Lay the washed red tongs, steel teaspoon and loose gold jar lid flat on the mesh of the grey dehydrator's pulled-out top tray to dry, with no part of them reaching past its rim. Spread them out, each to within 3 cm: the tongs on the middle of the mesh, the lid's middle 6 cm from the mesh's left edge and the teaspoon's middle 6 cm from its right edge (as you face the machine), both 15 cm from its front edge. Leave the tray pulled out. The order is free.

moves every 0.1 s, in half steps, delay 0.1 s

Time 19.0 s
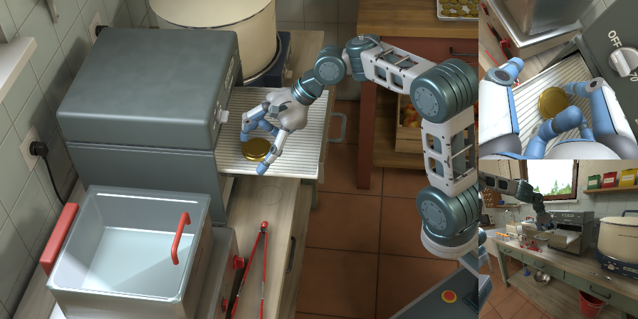C546 R488773524433574494491500600128t500410656i531500658m500557658r523500599e578709482

R499502489504494500500t500515501m500488500r451500559
R497504477508486498500t500514501i495500500m500488500r452500555
R498504465513482498500t500513500m500488500
R498504461514478497500t500512500m500487500
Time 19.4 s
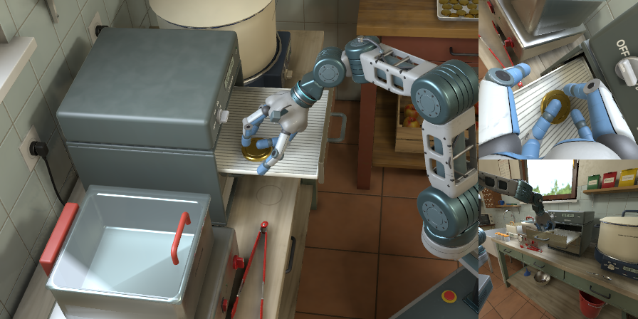C546 R487774520435575493482494598101t500426657i526500657m500546658r482500655e579708480

R498506456518474495500t500512500m500487500
R495506451521472496500t500512500m500487500
R496506448521472496500t500512500m500487500
R498506447521470496500t500512500m500494500
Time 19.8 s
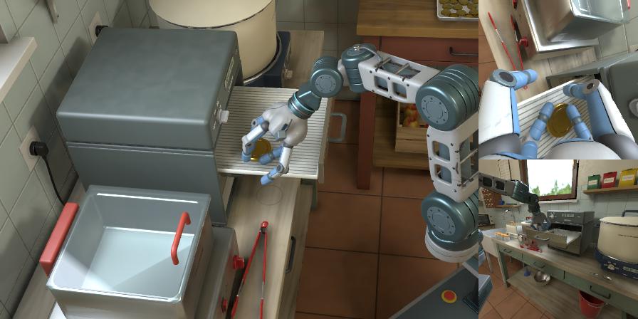C546 R487775510438578491463481591071t500441657i525500657m500531658r475500658e580708475

R497508450521470496500t500512500m500494500
R497508450521470496500t500512500
R498510452521470496500t500512500
R497512454521470496500t500512500
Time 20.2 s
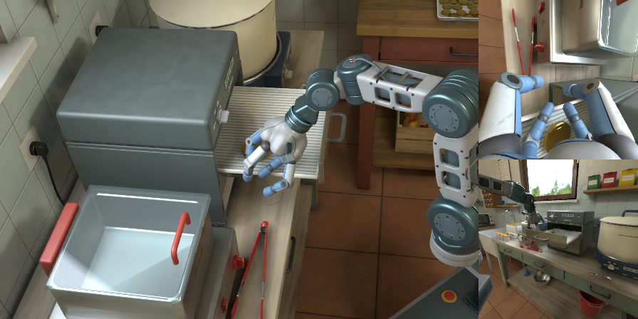C546 R486776500442581490445471578053t500454658i525500657m500526658r475500658e581708472

R497514459521470496500t500512500
R498518461519470497500t500512500
R502522463519470497500t500509500
R502524468519470497500t500504498i491500496m500491496r509500496
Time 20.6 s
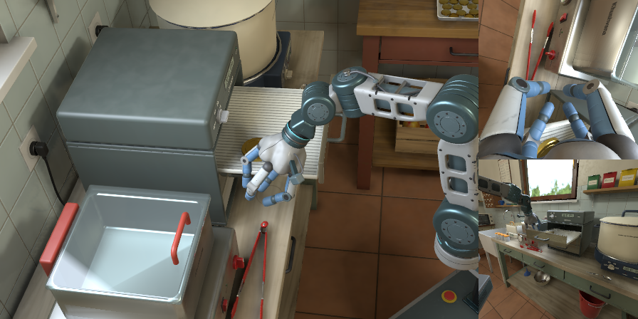C546 R486781490447584489427461556036t500470658i525500657m500525658r475500658e582708468

R501526470519468497500t500503500i499500500m500500499r499500500
R500530473516468496500t500504499i494500498m500494498r506500498
R501532475516468496500t500510497i489500495m500489495r511500495
R502534477517468498500t500502500i504500501m500503501r497500501
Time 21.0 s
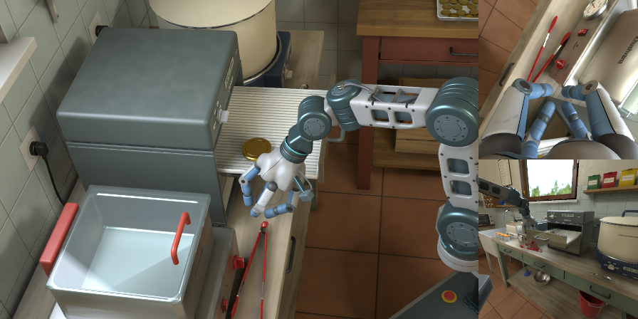C546 R487787484451587488416457532023t500476656i518500655m500518655r481500655e580709467

R502534477517468498500
R504536480518470495500
R502538481518470495500t500498501
R502538481516468496500m500502501
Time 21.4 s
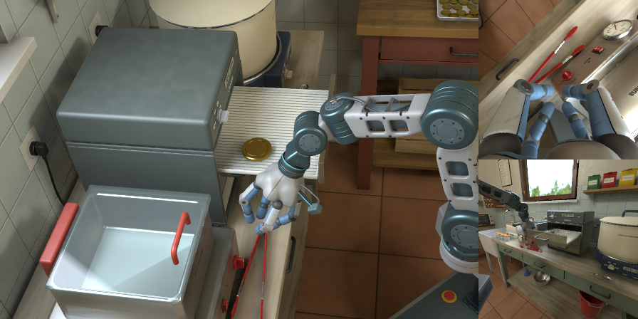C546 R487795480456589489410456505029t500475657i525500657m500524657r476500657e578710466

R503540483516468496500
R502540486516468496500
R503540483516468496500
R501538484516468496500
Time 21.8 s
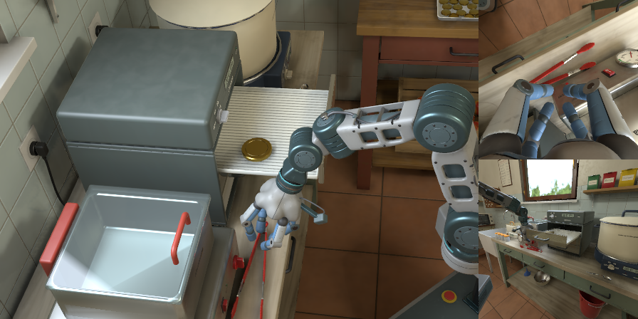C546 R488804476461592489411460478031t500475657i525500657m500525657r475500657e574711466

R501538484515468495500
R500540487517470494500
R500538487515472495500
R500534487513472495500
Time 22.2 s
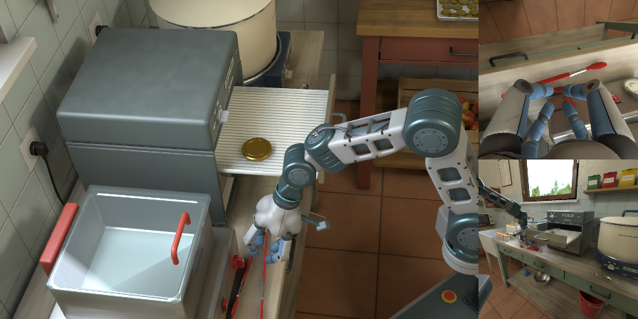C546 R488813473467594492417467454031t500475657i525500657m500525658r475500657e569713465

R499530489512476496500
R498526492512480496500
R500522491510484497500
R499518494507486496500
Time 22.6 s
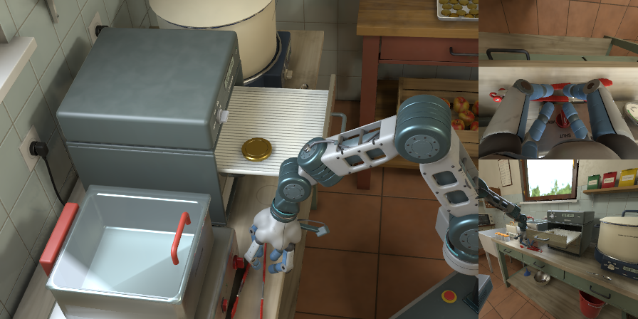C546 R488818471471596495425474439031t500475657i525500657m500525658r475500657e565715464

R500510496504492498500
R500504500
hold
hold
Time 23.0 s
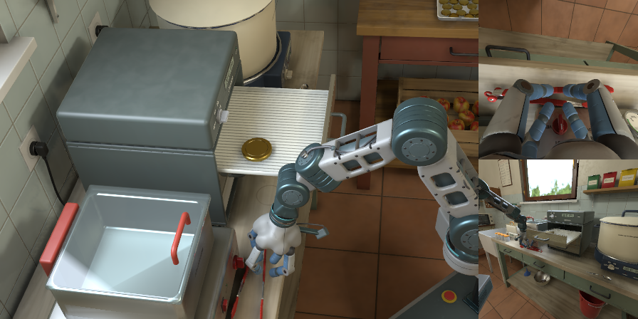C546 R488820471472596495427475436031t500475657i525500657m500525658r475500657e564716464

R494510501
R491522500
R491528500
R493526499
